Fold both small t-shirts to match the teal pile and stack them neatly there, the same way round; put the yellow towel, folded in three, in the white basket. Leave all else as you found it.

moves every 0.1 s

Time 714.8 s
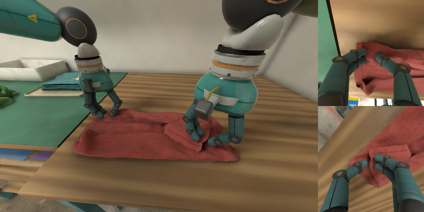C536 R527549289500600500425500567022t500480645i512519646m488519646e599480269 L457557320500600500600500494020t500519646i512482647m488482647e397479280 E506536

Rt500496500i500504500m500505500 Lm500499500
hold
Rt500501500i500499500
Rm500499500
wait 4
Li500498501
hold
hold
hold
Lt500500499
hold
hold
hold
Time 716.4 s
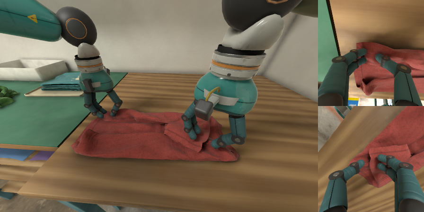C536 R527549289500600500425500567030t500476645i512523646m488523647e599480269 L457557320500600500600500494020t500519645i512482647m488482647e397479280 E506536

R501494500500498500500t500495500i500505500m500505500 L500494500t500505500i500493500m500494499
R501489499500495500500t500487500i500513500m500513500 L501487500t500514501i500483500m500484500
R502486499500492500500 L503481500t500517501i500477499m500480500
R503486498500490500500m500509500 L506479499i500486499m500487500
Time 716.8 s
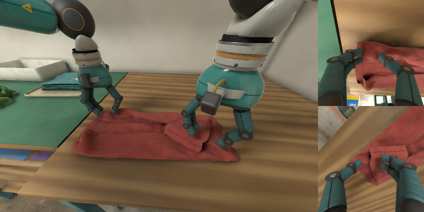C536 R528545288500600500421500561049t500466645i512532647m488532647e599478269 L457553320500600500600500494044t500530646i512469647m488470647e396477280 E506536

R505488498500490500500 L513478499i500495500
R506491497500490500500 L520480499i500501500
R508494497500489500500 L529482499
R509495497500489500500 L535484498
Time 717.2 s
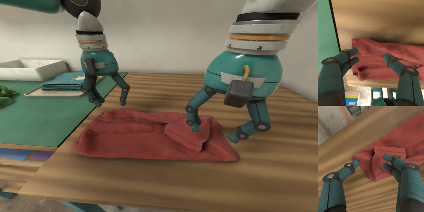C536 R530541287500600500413500548055t500463645i512536646m488535647e602474268 L465544320500600500600500493056t500537646i512463647m488464646e401474283 E506536

R509495496499489500500 L541486497
R510496496499489500500 L545488497
R509497497500489500500 L547490497
R509498497500490500500 L546493497
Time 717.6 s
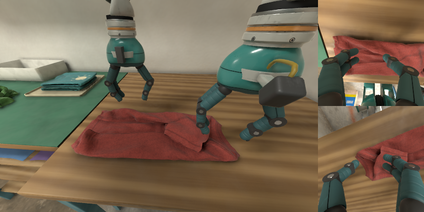C536 R534539286500600500406500533055t500463645i512536646m488535647e606472265 L484539318500600500600500494056t500537646i512463646m488464646e415473289 E506536

R507499497500491500500 L543496497
R506500498500492500500 L541498497
R506500498500493500500 L540499498
R506500498500495500500 L539500498
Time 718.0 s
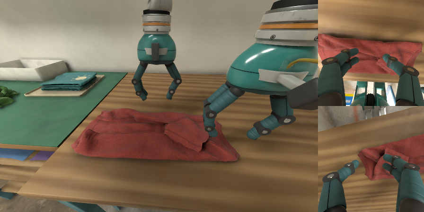C536 R537539285500600500402500521055t500463645i512536646m488535647e608471264 L502537317500600500600500494056t500537646i512463646m488464646e431474292 E506536

R505500498500496500500 L539501497
R505500498500496500500 L539501497
R504500498500495500500 L539500498
R504500498500495500500 L539501498
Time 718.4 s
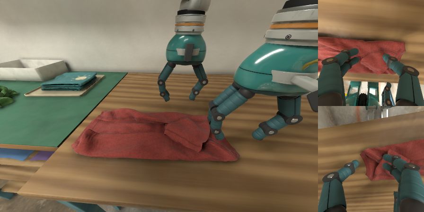C536 R539539284500600500401500515055t500463645i512536646m488535647e610471262 L518538316499600499600500494056t500537646i512463646m488464646e448474293 E506536

R504501499500496500500 L540501497
R504501499500496500500 L539502497
R503500499500496500500 L535501497
R502500499500497500500 L529502498
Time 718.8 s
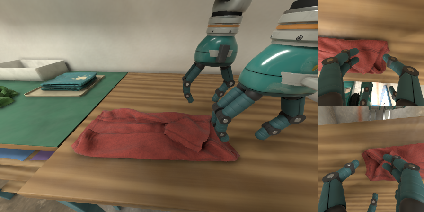C536 R541539283500600500400500509055t500463645i512536646m488535647e612471261 L535538314499600499600501493056t500537646i512463646m488464646e465474289 E506536

R501501499500498500500 L522501499
L516501499
R500500500500499500500 L508501499
hold
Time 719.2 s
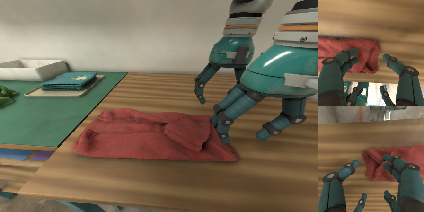C536 R541539283500600500400500506055t500463645i512536646m488535647e612471261 L542539314500600499600500493056t500537646i512463646m488464646e473474286 E506536

L500500500
hold
Rt500503500i500497500m500498500 Lt500497500i500504500m500503500
R502503500500500501500t500505500m500496500 L501502500501500500500t500495499
R504505501501500502500t500502500m500498500 L503505501502500501500t500498500i500503500
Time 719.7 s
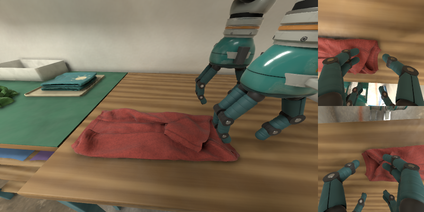C536 R541539283499600500400499506052t500465645i512534646m488534647e612471260 L542539314500600500600500494052t500535646i512466647m488465646e473474286 E506536

R506509501503500503500t500505499i500496499m500495499 L506509500502500503500t500494499i500504500m500505500
R507511501504500504500t500499500i500499500m500500499 L507511500503500504500t500501500i500501500m500501500
R508514501505500505500m500501500 L507514499504500505500
R508516501506500506500m500502501 L507516499504500506500i500499500
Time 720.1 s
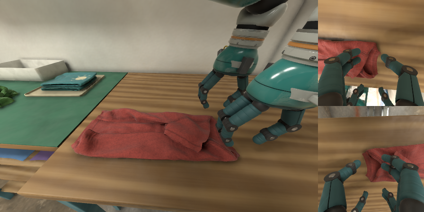C536 R544544284494600506400494506048t500467645i512532646m488532646e617473255 L544544314494600504600506494048t500533645i512468647m488468646e479476282 E506536

R506518500506500507500 L507518499505500506500
R505518500506500506500 L505518500505500506500
R503518500504500505500 L502519500503500505500
R501518500503500503500 L501518500502500503500
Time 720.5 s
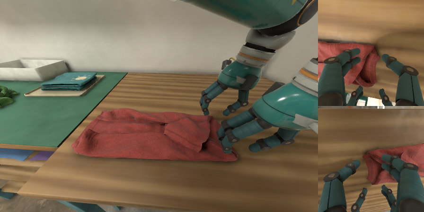C536 R546552284485598513401485505050t500466645i512533646m488533647e622477249 L546551314486598510599515494050t500534645i512467647m488467646e489479275 E506536

R501517500e500507497 L500517500
R500514500e499505500 L500514500
R500510500 L500511500
R499509500 L500509499
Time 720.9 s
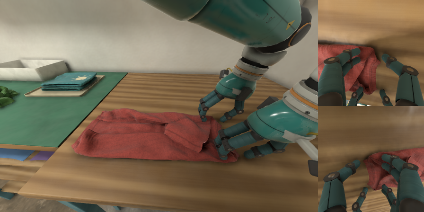C536 R547557284485598515401484505050t500466645i512533646m488533647e622480248 L546558314485598511599516495049t500534645i512467647m488467646e492483272 E506536

hold
L500504500t500501501
Rt500500501 Lt500502501
hold
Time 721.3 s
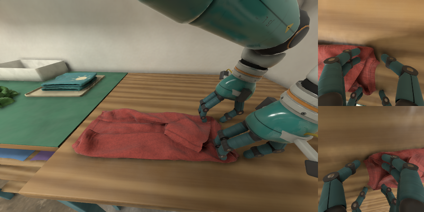C536 R547558285486598515401485505050t500466644i512533646m488533647e621480249 L547558314486598511599515495048t500532644i512467647m488467646e492483272 E506536

Rt500499502 Lt500503502
Lt500504502
Rt500503501i500495500m500494499 L498503500t500497501i500505500m500505500
R498505500t500504501m500494500 L497503500500500502500t500496501
R497505500500500503500 L496503500i500505500m500505500
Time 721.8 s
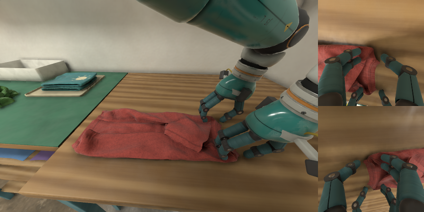C536 R547558285487598515401486505046t500467645i512530646m488530647e621480249 L547558314486598511599515495044t500531645i512470647m488470646e491483272 E506536

R495505500500500504500t500504500i500495500m500495500 L494503500500500504500t500495500i500505500m500505500
R494506500500500505500t500505500i500495500m500495500 L493503501t500495500i500505500m500505500
R494506500499500505500m500495500 L494504501500500504500t500495500i500505500m500505500
R495506500499500505500t500500501i500495500m500495500 L494503501500500505500t500495500i500505500m500505500
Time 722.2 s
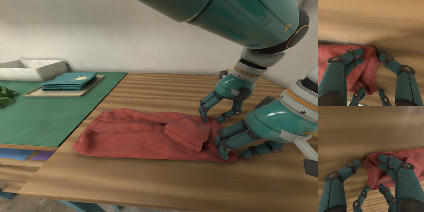C536 R545557285484598515402483505040t500467645i512525646m488524647e621481249 L546558314484598511598517494035t500528645i512476647m488475646e492483272 E506536

R494506500500500506500i500495500m500495500 L494503501501500505500i500505500m500505500
R494506500m500495500 L494503501501500504500t500496500i500505500m500505500
R494507500t500500501i500495500m500495500 L493503501t500496500i500505500m500505500
R493507500i500495500m500495500 L493503501t500496500i500505500m500505500
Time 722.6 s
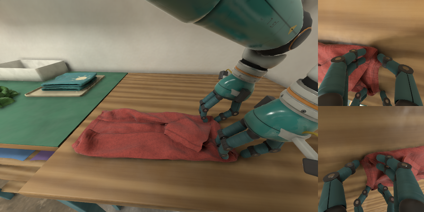C536 R544557285482597516402481505039t500464645i512520646m488519647e622481249 L544558314480597512598521495025t500523645i512481647m488481647e493483271 E506536

R493507500t500501500m500495500 L494502502t500497501i500505500m500505500
R493507500t500501500i500495500m500494500 L495501502t500497501i500505500m500505500
R493506500500499504500t500501500i500495500m500494500 L495501501t500497501i500505500m500505500
R493506500t500501500i500495500m500494499 L495501501t500496500i500505500m500505500
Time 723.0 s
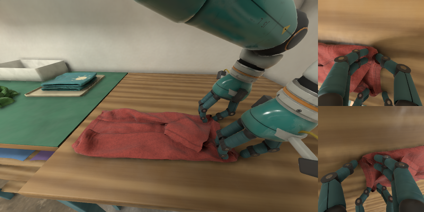C536 R543557285482597516402481505037t500459645i512514647m488513647e621481249 L543558314479597512598521495015t500519645i512487647m488486647e490483273 E506536

R494506500t500500501i500495500m500494500 L495501501t500495500i500505500m500505500
R495506500i500495500m500495500 L496500501t500495500i500505500m500505500
Rt500501501i500495500m500495500 Lt500496500i500505500m500505500
Rt500501501i500495500m500494500 Lt500495500i500505500m500505500
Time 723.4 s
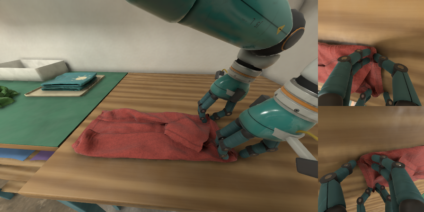C536 R542557285481597516402480505035t500456645i512509647m488507647e620482250 L541558314479597512597522495005t500514645i512492647m488491647e489483275 E506536

Rt500501500i500495500m500494500 Lt500495500i500506500m500506500
Ri500495500m500494500 Lt500495500i500506500m500506500
R498507500499500503500i500495500 Lt500494499i500506499m500507499
Rt500504501i500498499m500497499 Lt500490496i500509496m500509496
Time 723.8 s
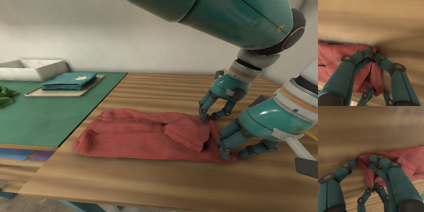C536 R542557285481597515402480505030t500455645i512504647m488501647e620482250 L541558314479597512597522495001t500513647i512495648m488494649e489483274 E506536

Rt500517499i500491495m500490494 Lt500479489i500517491m500517491
Rt500528496i500484491m500483490 Lt500470482i500524486m500524486
Rt500532493i500482489m500481488 Lm500524486
Rt500524493i500484492m500487492
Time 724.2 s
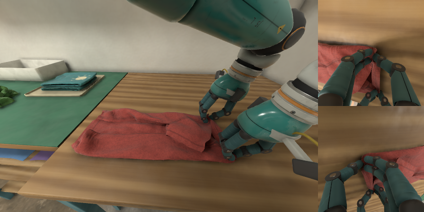C536 R541558285480597515402479505000t500476642i512491640m488489640e620482250 L541558314479597512597522495000t500511646i512496647m488495648e489482274 E506536

Rt500517495i500490496m500492496
Rt500516495
Rt500517494
Rm500492495
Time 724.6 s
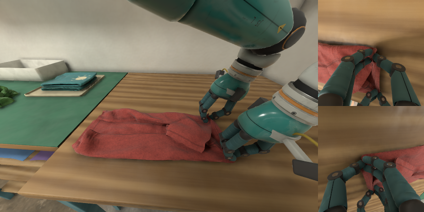C536 R541558285479597515403478505000t500478643i512489641m488489641e621482249 L541557314479597512597522495000t500511646i512496647m488495647e489482274 E506536

hold
hold
L500503499
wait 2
R499500500 L499501500499500500500
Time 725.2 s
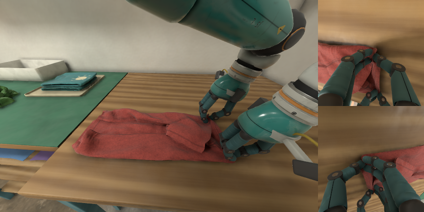C536 R541558285479597515403478505000t500478643i512489641m488489641e621482249 L541558314479597512597522495000t500511646i512496647m488495647e489483274 E506536

R499498500499500499500 L499499500499500499500
R498496500499500498500 L499497500499500498500
R498495500498500497500t500515495i500493496m500494496 L498495501498500497500
R498493501498500496500t500508498i500497499m500498499 L498494500497500496500
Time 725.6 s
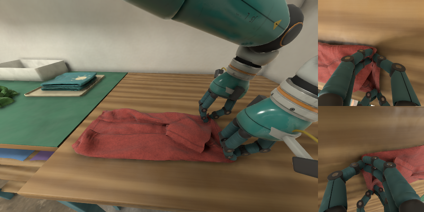C536 R541556285481597513402481505000t500478643i512490641m488489641e619482251 L541556314481598510598519494000t500511646i512496647m488495647e486482277 E506536

R498492501498500496500t500502500i500501501m500502501 L498493501497499496500
R497492501498500496500 L498493500497499496500
R497492501497500495500 L498492500498500496500
R498493500497500496500t500503499 L498493500498500496500
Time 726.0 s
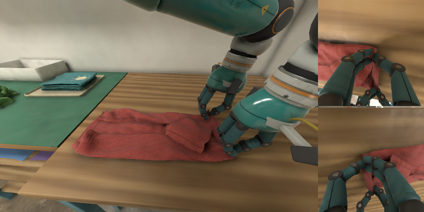C536 R540553285488599510401487506000t500477644i512491642m488491642e616480255 L540553314487599507599513494000t500511646i512496647m488496647e480480281 E506536

R498495500498500497500 L498494500498500496500m500523487
R499496501499500497500 L499496500498500497500
R499497500499500498500
L500499500
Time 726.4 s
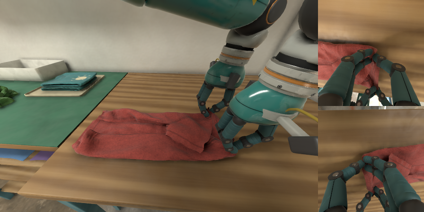C536 R539551285492599508401491506000t500477644i512491642m488491642e614478258 L540551314491600504599509494000t500511646i512496647m488496647e477479283 E506536

hold
L500500500
hold
hold
R497497500 L498497500499500499500
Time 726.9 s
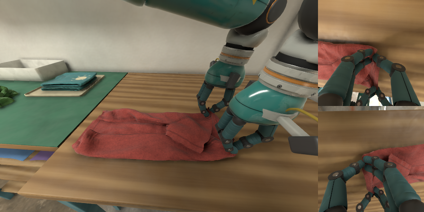C536 R539551285492599508401491506000t500477644i512491642m488491642e614478258 L540551314491600504599509494000t500511646i512496647m488496647e477479283 E506536

R493494501499500499500 L496493500
R489489501 L492489501
R485486502498500499500 L490486500500500499500
R482483501498500498500 L487482501499500498500
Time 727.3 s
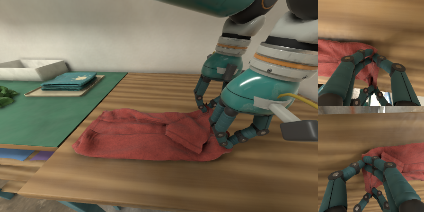C536 R534545285493600506400493506000t500477644i512491642m488491642e610477261 L536545314493600504600507494000t500511646i512496647m488496647e472477286 E506536

R479481502498500498500 L484479501499500498500
R477480502498500498500 L482479501499500498500
R477480502498500498500 L481479501499500498500
R477480502498500498500 L481480501499500498500
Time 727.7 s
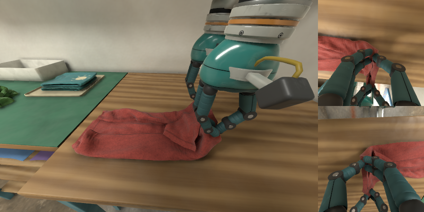C536 R524537286496600503400496506000t500477644i512491642m488491642e601474269 L529536315496600503600504494000t500511646i512496647m488496647e461472290 E506536

R477480502498500498500 L480480501499500498500
R476480501 L478480501498500499500
R476480501499500499500e475486513 L477480502498500499500
R476481502499500499500 L476481502
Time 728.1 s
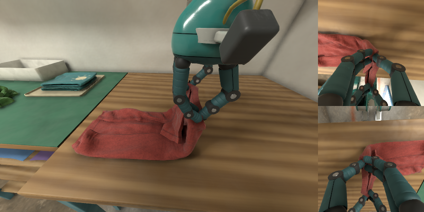C536 R514528286498600501400498506000t500477644i512491642m488491642e590469275 L519527315499600501600501494000t500511646i512496647m488496647e450468293 E506536

R476482502499500498500 L474482502499500499500
R475484502 L474483502499500499500
R474485502 L473485501499500499500
R473485502 L473486501
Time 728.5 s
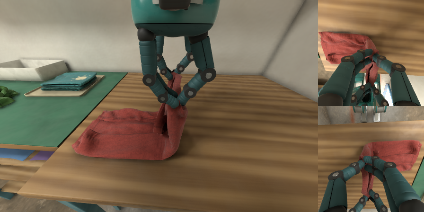C536 R503521287500600500400500506000t500478644i512491642m488491642e579465279 L508520316500600500600500494000t500511646i512496647m488496647e438464293 E506536

R472486502 L472487502
R471489502 L471489502
R471492502 L471492502
R470496502 L471495502
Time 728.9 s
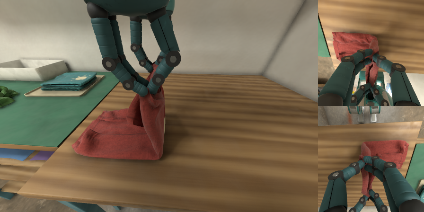C536 R491516288500600500400500506000t500478644i512491642m488491642e567462281 L496516317500600500600500494000t500511646i512496647m488496647e426462292 E506536

R470499502 L471499502
R471502501 L471502501
R471503502 L471503501
R474504502 L473504502
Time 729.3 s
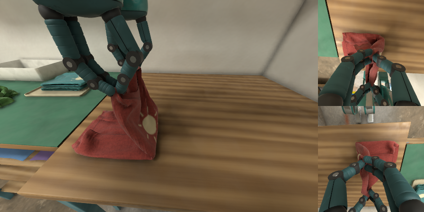C536 R478517289500600500400500506000t500478644i512491642m488491642e554462282 L483517318500600500600500494000t500511646i512496647m488496647e415462289 E506536

R478505501 L477506502
R483505501 L483505501
R488504501 L489504500
R494502500 L494503500
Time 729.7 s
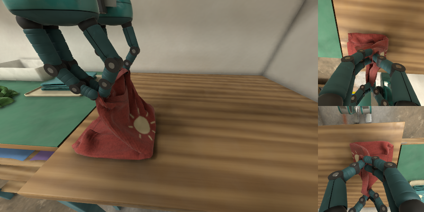C536 R472519289500600500400500506000t500478644i512491642m488491642e546463281 L477519318500600500600500494000t500511646i512496647m488496647e408463287 E506536

R498501500
L500500500
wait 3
L500499501
L500498501
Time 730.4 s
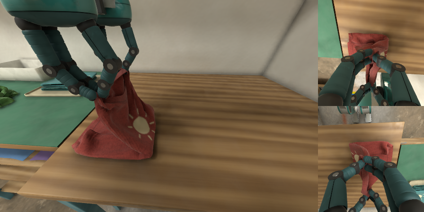C536 R471519289499600500400499506000t500478644i512491642m488491642e546463281 L476519318500600500600500494000t500511646i512496647m488496647e408463287 E506536

hold
hold
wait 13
R497502499 L498502499
R494504498 L495504497
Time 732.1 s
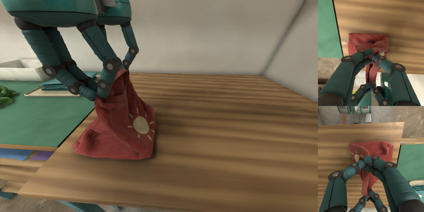C536 R471520289499600500400499506000t500478644i512491642m488491642e545464281 L476519318500600500600500494000t500511646i512496647m488496647e408463287 E506536

R491507497 L491507496
R489509496 L488509496
R486511496 L486512496
R484513496e484503496 L485513496
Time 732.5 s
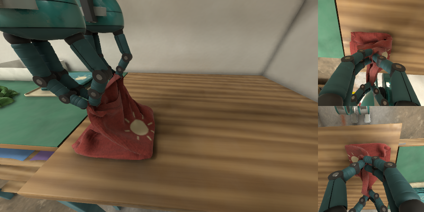C536 R466523287500600500400500506000t500478644i512491642m488491642e541466280 L471522317500600500600500494000t500511646i512496647m488496647e403464285 E506536

R485515498 L484514497
R485515499 L485515498
R486517500 L486517500
R487517501 L487517501
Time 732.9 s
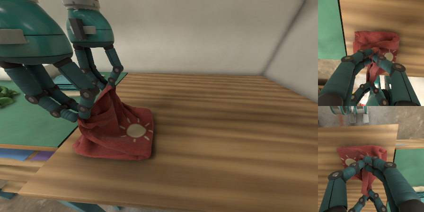C536 R460530287500600500400500506000t500478644i512491642m488491642e534468278 L465529316500600500600500494000t500511646i512496647m488496647e398467282 E506536

R488517502 L487518501
R488517502 L488517502
R490516502 L490516503
R492514503 L492514503
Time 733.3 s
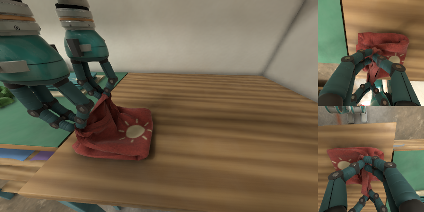C536 R455537288500600500400500506000t500478644i512491642m488491642e529473276 L460536317500600500600500494000t500511646i512496647m488496647e395470280 E506536

R494511503 L494511502
R496508502 L496508502
R498504500 L498504501
hold
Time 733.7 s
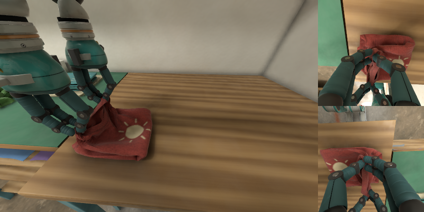C536 R453541289500600500400500506000t500478644i512491642m488491642e526475275 L458540317500600500600500494000t500511646i512496647m488496647e394472279 E506536

R500500500 L500500500
hold
hold
R499502501 L499502501
R497504501 L498504502
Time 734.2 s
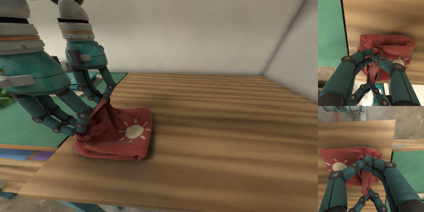C536 R453542289500600500400500506000t500478644i512491642m488491642e526475275 L458541318500600500600500494000t500511646i512496647m488496647e394472279 E506536

R496506502 L496506502
R495508503 L495508503
R493510503 L493510504
R492512503 L493512504
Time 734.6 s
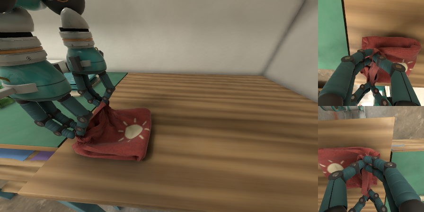C536 R450545290500600500400500506000t500478644i512491642m488491642e523477273 L455544319500600500600500494000t500511646i512496647m488496647e394473278 E506536

R493513503 L493513504
R494513503 L493514503
R494512502 L494512502
R495510502501500500500 L495510501
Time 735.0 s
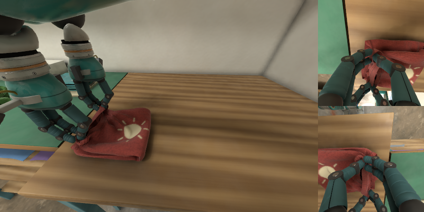C536 R447551291500600500400500506000t500478644i512491642m488491642e519480270 L453550320500600500600500494000t500511646i512496647m488496647e393476278 E506536

R496508501 L496508501
R497506501 L497506501
hold
R500501500
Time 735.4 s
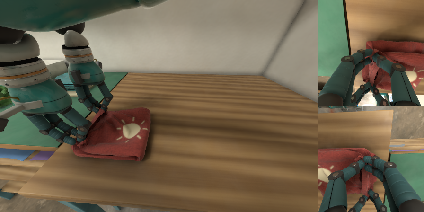C536 R447553291500600500400500506000t500478644i512491642m488491642e517481269 L452552321500600500600500494000t500511646i512496647m488496647e393477277 E506536

hold
hold
L499500500
R499499500t500502500i500506502m500506502 L498500500t500478488i500516491m500516491
Rt500499501i500520504m500520504 L497500500t500496496i500498497m500498497
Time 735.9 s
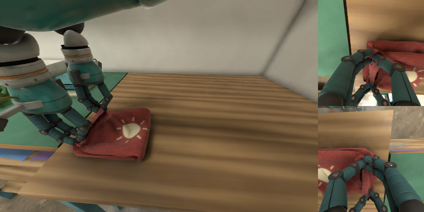C536 R446553291500600500400500506000t500478644i512494643m488493643e517481269 L451552321500600500600500494000t500511646i512496647m488495647e392477277 E506536

Rt500496502i500526504m500526504 L497499500t500512499i500482499m500482499
Ri500528503m500528503 L497499501t500516500i500480500m500479500
Rm500520501 L497500501t500519501i500479500m500480500
R499499500 L497500500t500509501i500490501m500490501
